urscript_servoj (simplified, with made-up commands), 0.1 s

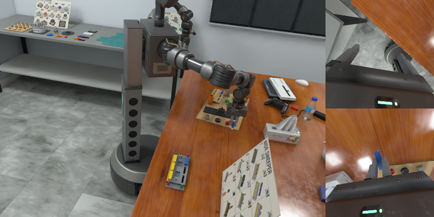R joints 104 71 -122 109 -71 -1 69, 412 -498 95, 0 0 -100, -85 53 0, 13. L joints -33 127 10 120 -50 13 139, 401 477 192, 0 0 -100, 0 -100 0, 110. Torso joints 701. Base. Camera -354 -1650 975, 23 82 -53, 97 -23 7
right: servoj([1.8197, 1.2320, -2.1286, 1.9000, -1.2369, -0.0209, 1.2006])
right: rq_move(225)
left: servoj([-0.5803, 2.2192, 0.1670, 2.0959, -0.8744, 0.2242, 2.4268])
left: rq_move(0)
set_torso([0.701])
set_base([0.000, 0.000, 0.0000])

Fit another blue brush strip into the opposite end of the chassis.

right: servoj([1.8893, 1.3671, -2.1806, 1.9013, -1.2673, -0.0355, 1.0597])
right: rq_move(255)
left: servoj([-0.5782, 2.2197, 0.1667, 2.0961, -0.8756, 0.2253, 2.4267])
set_base([0.000, 0.000, 0.0003])
